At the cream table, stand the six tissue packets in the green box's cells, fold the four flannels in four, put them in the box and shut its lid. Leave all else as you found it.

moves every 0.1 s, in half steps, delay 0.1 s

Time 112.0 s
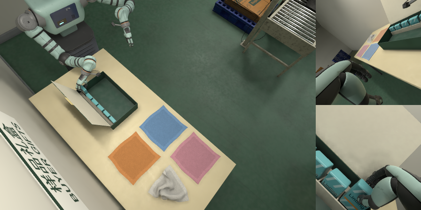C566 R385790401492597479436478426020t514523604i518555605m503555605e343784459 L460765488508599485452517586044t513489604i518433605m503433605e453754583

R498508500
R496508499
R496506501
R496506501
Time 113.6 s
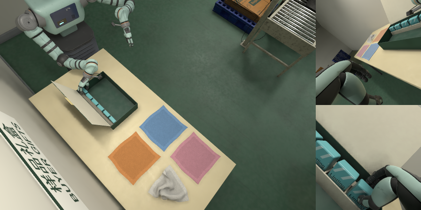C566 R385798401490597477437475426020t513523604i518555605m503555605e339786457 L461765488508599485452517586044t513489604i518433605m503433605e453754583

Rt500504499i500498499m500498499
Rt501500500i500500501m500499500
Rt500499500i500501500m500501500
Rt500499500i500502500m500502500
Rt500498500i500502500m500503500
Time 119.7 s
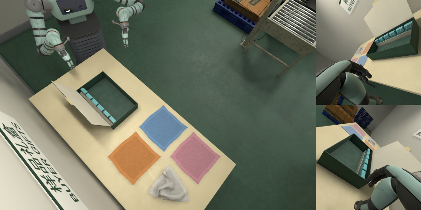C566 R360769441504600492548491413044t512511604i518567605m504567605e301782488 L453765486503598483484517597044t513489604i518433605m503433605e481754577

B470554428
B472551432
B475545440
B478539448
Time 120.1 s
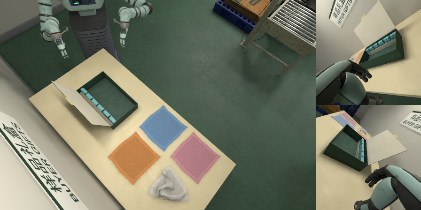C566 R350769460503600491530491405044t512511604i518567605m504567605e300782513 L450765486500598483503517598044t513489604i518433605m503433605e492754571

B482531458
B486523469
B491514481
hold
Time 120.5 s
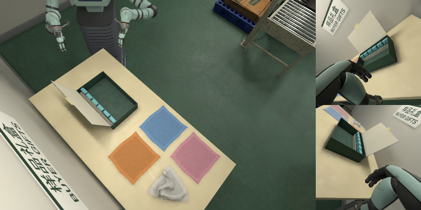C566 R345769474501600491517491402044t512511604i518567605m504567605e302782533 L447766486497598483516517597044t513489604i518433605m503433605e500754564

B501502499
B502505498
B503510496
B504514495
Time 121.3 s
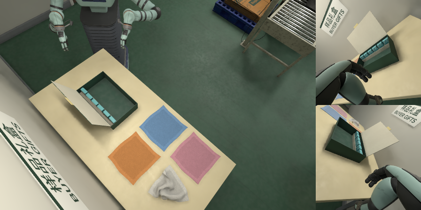C566 R351769474501600491513491401044t512511604i518567605m504567605e313782535 L453765482497598483520517596044t513489604i518433605m503433605e512754558

B509532487
B510536486
B510540485
B511543484
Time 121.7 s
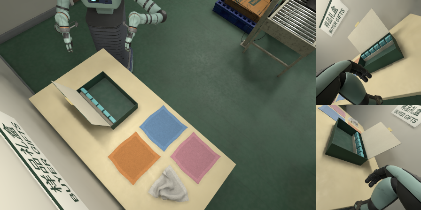C566 R361769472501600491509491401044t512511604i518567605m504567605e326782534 L463765476496599483524517595044t513489604i518433605m503433605e526754549

B512546483
B513549481
B514552480
B515554479
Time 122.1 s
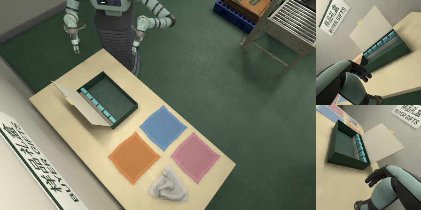C566 R373769470500600491505491401044t512511604i518567605m504567605e339782533 L475765468495598483529517594044t513489604i518433605m503433605e539754539

B516557478
B516559477
B517561476
B517563476
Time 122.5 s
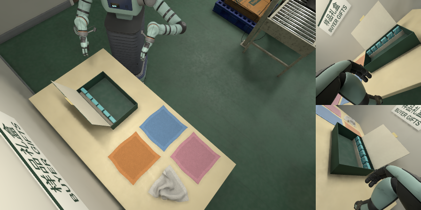C566 R389769465500600491498491400044t512511604i518567605m504567605e359782531 L492765457494599484535517592044t513489604i518433605m503433605e560754523

B518565475
B518567474
B519568474
B519569474
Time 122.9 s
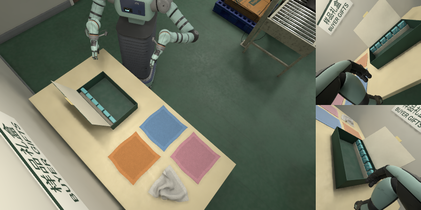C566 R408769458499600491490491401044t512511604i518567605m504567605e383782526 L509765442493599484542517589044t513489604i518433605m503433605e582754503

B519570473
B520571472
B520571472
B520571473
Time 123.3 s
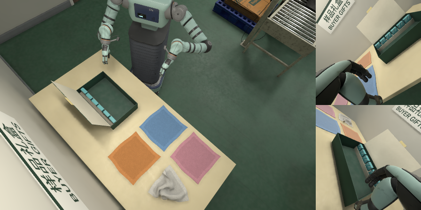C566 R427769449498600491482491402044t512511604i518567605m504567605e408782519 L526765425492598485550517585044t513489604i518433605m503433605e605754479

B520572473
B520572472
B520571472
B520570473
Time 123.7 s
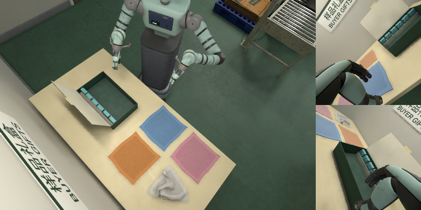C566 R446769438498600491473491404044t512511604i518567605m504567605e433782510 L543765405490599486557517581044t513489604i518433605m503433605e625754453

B519570473
B519569473
B519568474
B518566475
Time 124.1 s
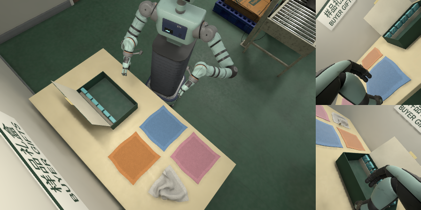C566 R463769426497600492465491407044t512511604i518567605m504567605e456782498 L557765385489599487563517576044t513489604i518433605m503433605e643754426

B517564475
B517562476
B517561477
B516559477
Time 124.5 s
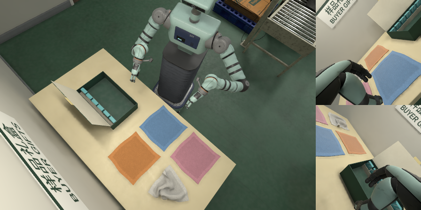C566 R480769412496600492458491410044t512511604i518567605m504567605e482782483 L570765363488598488569517570044t513489604i518433605m503433605e661754393

B515556478
B515553480
B514551481
B513548481
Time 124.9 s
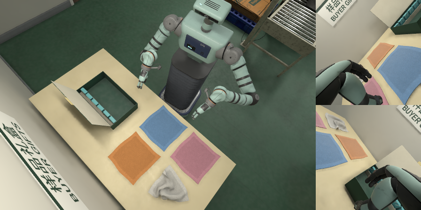C566 R491769402496600492452491413044t512511604i518567605m504567605e494782474 L578766348487598488573517566044t513489604i518433605m503433605e669754376

B512545482
B511541484
B510538485
B509535487
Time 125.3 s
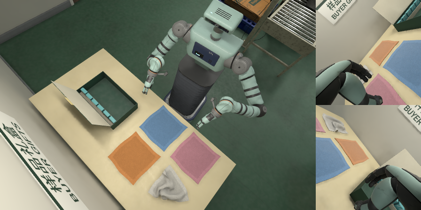C566 R500769392495600493448491415044t512511604i518567605m504567605e507782464 L584766333487599489577517562044t513489604i518433605m503433605e676754356

B508532488
B508528489
B507524491
B505520492
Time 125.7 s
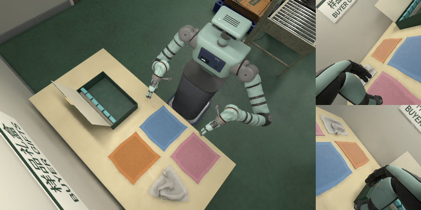C566 R506769384495600493444491417044t512511604i518567605m504567605e516782456 L588766322486598490579517558044t513489604i518433605m503433605e681754342

B504516494
B503512495
B502509497
B501505498
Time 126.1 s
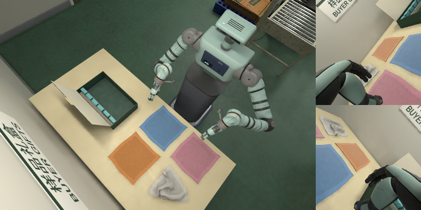C566 R509769380495600493443491418044t512511604i518567605m504567605e521782452 L590765317486598490580517557044t513489604i518433605m503433605e683754334

hold
hold
hold
hold
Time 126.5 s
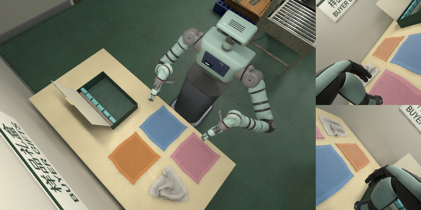C566 R510769380495600493442491419044t512511604i518567605m504567605e522782452 L590765316486599490581517557044t513489604i518433605m503433605e684754333

hold
R497504493 L488506500500498500500
R493514482500502500500t500501500 L470516496502496498500
R487524471502504498500 L452524493503496496500
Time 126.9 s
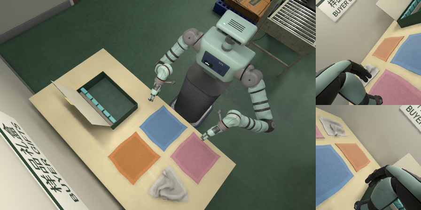C566 R509770379495600493442491419044t512511604i518567605m504567605e522782452 L589766316486599490580517557044t513489604i518433605m503433605e682755333

R483530462502506498500m500499500 L438532492503494494500t500499500i500501500m500501500
R482534458502506498500i500499500 L434536492503494496500
R482536456500506498500 L435536490503494496500
R484536456500506498500t500501500 L436536492503494496500
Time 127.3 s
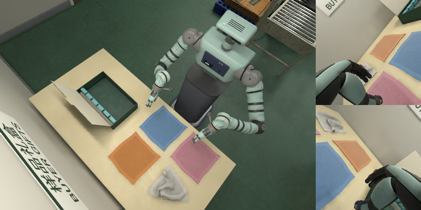C566 R506777371496600495439494421043t512512604i518567605m504567605e522781449 L576774314490599493578513561042t513488604i518433605m503433605e669759331

R482536456502506498500 L436536492503492496500t500499500
R482536456502506498500t501505500i500497500m500498500 L435536490503492496500i500501500m500501500
R482536454500506498500t500501500i499500500m500499500 L435536490503494496500
R482536454500506498500t500504500i500497500m500498500 L434536492503494496500
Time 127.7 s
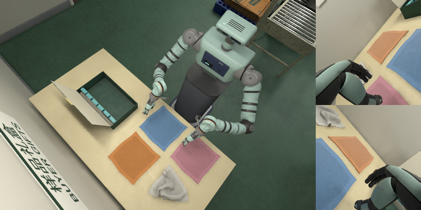C566 R502786361498600498435497424040t513513604i518566605m504566605e522778445 L562783311494600495575508565041t513488604i518434605m503434605e653763333

R482534456500506498500t500499500i500499500m500499500 L434536492503492496500
R484534458500506498500i500499500 L437536490503492496500t500499500i500501500m500501500
R485536461500504498500t500499500i500501500 L437534490502494498500t500499500
R488532469500504500500 L441534491502494498500t500495500i500503500m500502500
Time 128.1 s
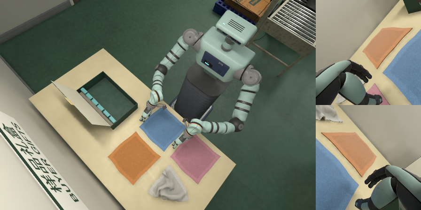C566 R497795350500600500432500427037t513514604i518564605m504564605e522774438 L547791309498600498572503569040t513487604i518434605m503434605e638763336

R492526480 L447534492502494498500t500499500i500501500m500501500
R496524491 L462532495500496498500
R497524495 L478530498i500499500
R498524498500500500500 L488530500
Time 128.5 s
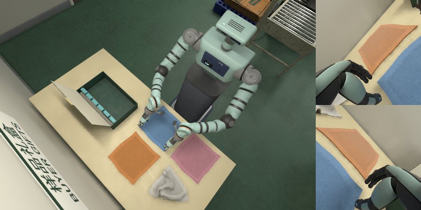C566 R495802345500600500431500428038t513514604i518565605m504564605e523772435 L536800307500600500569500572037t513485604i517436605m504436605e625761340

R500522498 L494528501
R498522498 L494528501
R498522500 L493528503
R498516500 L495522503
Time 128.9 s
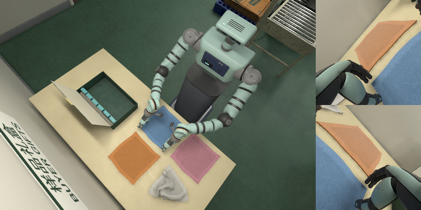C566 R494808344500600500431500428038t513514604i518565605m504564605e524772434 L533808307500600500569500572038t513486604i518435605m504436605e621763343

R500510500 L498514502
L500504502
L502498502
hold
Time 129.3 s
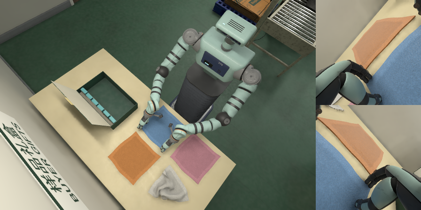C566 R494811344500600500431500428038t513514604i518565605m504564605e524773434 L532811307500600500569500572038t513486604i518435605m504436605e620763344

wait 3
R502498502 L502498502
L502502502
R502498502 L502502502
L504502501
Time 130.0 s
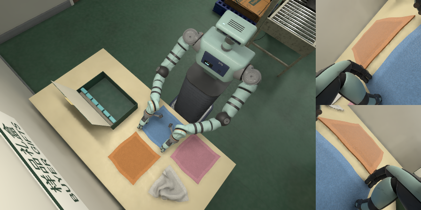C566 R494811344500600500431500428038t513514604i518565605m504564605e524773434 L532812307500600500569500572038t513486604i518435605m504436605e620763345

R502498502 L504502501
L502502502
R502500500 L502502502m500499500
hold
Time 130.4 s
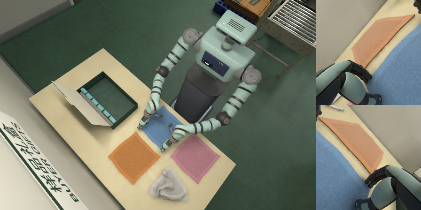C566 R494811344500600500431500428038t513514604i518565605m504564605e524773434 L532812307500600499569500572037t513486604i517435605m503436605e620763345

hold
R500498502
Lt500501501
R502500502t500502500i500498500m500498500 Lt500499500i500502500m500501500
R502500500t500506500i500497500 Lt500495500i500504500m500502500
Rt501512498i500493499m500496499 Lt501489498i500508499m500504499
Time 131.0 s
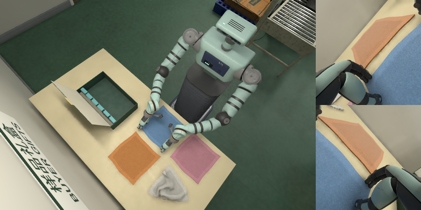C566 R494812344500600500431500428037t513515604i518564605m504564605e524773434 L532812307500600499569500572037t513485605i517436605m503436605e620763345

Rt501516497i500491499m500495499 Lt501486497i500509498m500505499
R502500502t501510498i500493499m500495499 L502502500t501490498
R502500502t500503500i500497500 Lt500497500i500502500m500502500
R500500502t499498501m500498500 L504500503t499502501
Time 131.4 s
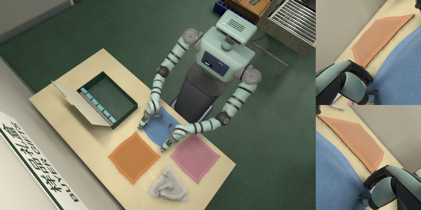C566 R494812344500600500431500428017t514528602i518557604m504559604e524773434 L532813307500600500569500572019t514474602i517444604m504441604e620763345

Rt499497501 Lt499503501i500499501m500500501
R502500502t499497501i500501501m500499501 Lm500501501
R502502502t500497501 L502502500t500503501
L502504500t500503501
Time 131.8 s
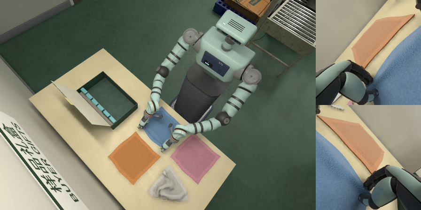C566 R494813344500600500431500428018t513526603i518556605m504557605e524773434 L532812307500600499569501572020t513475603i517444605m504442605e620764345

Rm500499500
hold
Rt500497500i500501500m500501500 Lt500504501i500498501
Rt500495500i500503500m500503500 L502502502t500505501i500497501m500498501
Rt500493501i500505501m500504501 Lt500506501i500496500
Ri500505501m500504501 Lt500506501i500496500m500497500
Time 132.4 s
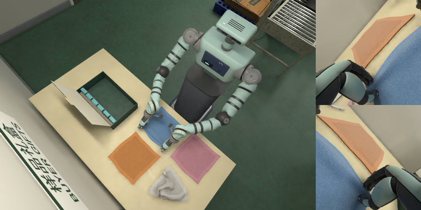C566 R494813344500600500431500428021t513523604i518556605m504557604e524773434 L532812307500600499569501572022t513477604i517443605m504442605e620763345

Rt500494501m500504501 Lt500506501i500496500m500497500
R500502502t500497501i500502500m500501501 Lt499503501i501499501m500499501
Lt500501500i500499500m500499500
Rm499500501 Lt500495500i500502500m500501500
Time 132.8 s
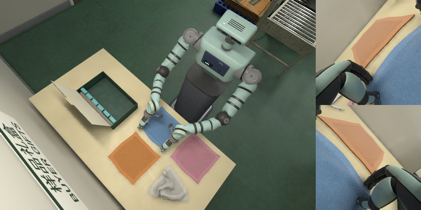C566 R494812344500600500431500428027t513519605i518559605m504559605e524773434 L532812307500600499569501572027t513480604i518440605m504440605e620763345

Rt500499500 Lt500491498i500505499m500503499
Rt500502500i500498500m500498500 Lt501487497i500508498m500504499
Rt500506499 Lt502482494i500512497m500507498
Rt501513497i500493499m500496499
Rt502520494i500488497m500494498 Lt501492498
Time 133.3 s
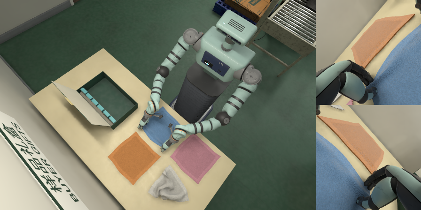C566 R494812344500600500431500428024t513522604i518558605m503558605e524773434 L532813307500600499569500572006t514466601i518449603m504446603e620763345

Rt501516495i500490497m500494498 L504502503t500499500i500502500m500501501
Rt500507498i500495498 Lt499501501i500501500m500500501
Rt500499501i500499500m500499501 Lt499504502i500500501
Rt499497502i500500501m500501501 Lt499505502i500499501m500500501
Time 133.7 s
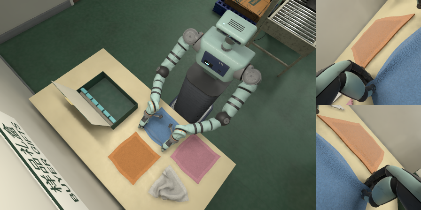C566 R494813344500600500431500428004t514535601i518551603m504552603e524773434 L532813307500600499569501572005t514465601i518449604m504447604e620764345

R502502502t499496502i500501501 Lt499505502
Rt499496502m500501501 L502504500i500498501
Rt499496502 Lt500504502
Ri500501501 Lm500499501
Rt500496501 Lt500504501
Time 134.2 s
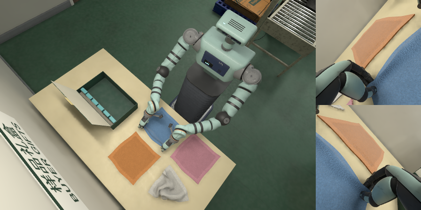C566 R494813344500600500431500428008t513531603i518551604m504552604e525773434 L532813307500600499569501572008t513468603i518449604m504447604e620763345

Ri500502501 Lt499505501
Rt500496501i500501501m500500501 Li500499501m500501501
Rt500496501 L502504502t499505502
Lt500501500i500499500m500499500
Rt500496501 Lt500495499i500503499m500501499
R500504502t500498501i500499500m500499500 L504504501t501494498m500502499
Rt500503499i500497499 Lt501489497i500507498m500504499
R500502502t501509498i500494498m500497499 L502502500t502485494i499510496m500505498
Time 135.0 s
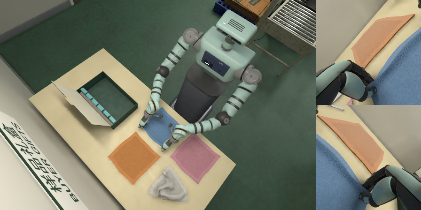C566 R494812344500600500431500428009t513529604i518550605m504551605e524773434 L532813307500600499569501572005t513467603i518451604m504449604e620763345

Rt501512496i500492497m500496499 Lm500504499
Rt501513495i499491497m500496498 L502504502t502484493i499511496m500504499
R502502502t502519491i499486494m500494497 Lt503480490i500514494m500505498
Rt502520490i499485494 Lt503479490m500505498
Rt503521490m500494498 Li499515494m500505498
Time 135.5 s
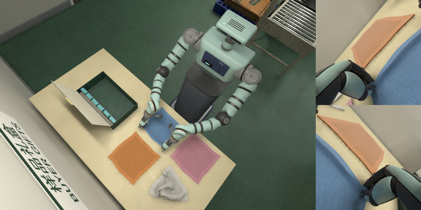C566 R494813344500600500431500428001t513534603i517547604m503547603e525773434 L532813307500600499569501572000t513465602i518451604m504452603e620764345

R500502502i499485493
Rt503522489i499484493 L502502500t503479490i499516494m500505498
Rm501494498 Lt504479489m501505498
Rt504522489 Lt503478489i500516493m501506498
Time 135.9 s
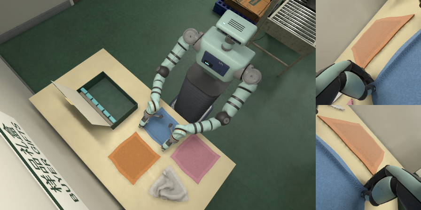C566 R494813344500600500431500428000t512534603i515547604m503546603e525773434 L532813307500600499569501572000t514465603i519452605m503453603e620764345

R500504502i501484493 L502504502t502478489i496516493
Rt503523489
Rm500494497
Ri500483492 Lt503478489m500506498
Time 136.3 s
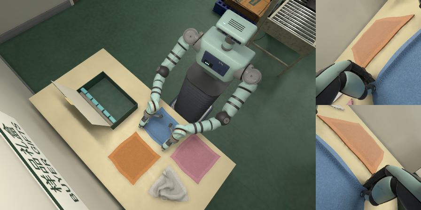C566 R494813344500600500431500428000t513534603i517547605m504546604e524773434 L532813307500600499569501572000t513464603i518452605m504454603e620764345

Rm500493497
R500502502 Li498517492
R501494504498500502500t504523488 L504494501500500502500
R501482506495500505500 L506484503497500504500t503477488m500506497
R505470507495500507500 L507472505493500505500i495516493
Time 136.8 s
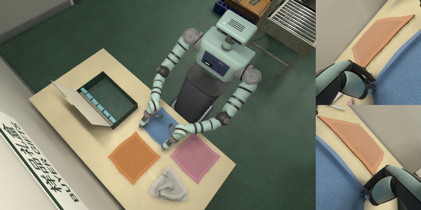C566 R494812344499600498431498428000t512534603i515547604m503545604e524774435 L532812307499600499569502572000t515464603i522453605m504454604e621764344

R510464510493500507500 L508464510493500507500
R514462513493500507500 L514462513493500507500
R513466515493500507500 L516466513493500507500i495517492
R515470515492500509500 L515468515493500507500
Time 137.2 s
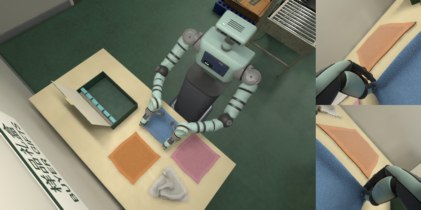C566 R496805345494600493431491428000t512534603i515547604m503545604e524777439 L534805309494600493569509572000t514464603i521452605m503455604e627766342

R517472517493500507500 L517470516493500507500
R519472520493500507500 L519474518493500507500m501506497
R520476522493500507500 L521476520493500507500
R522478523493500507500 L522478523493500507500
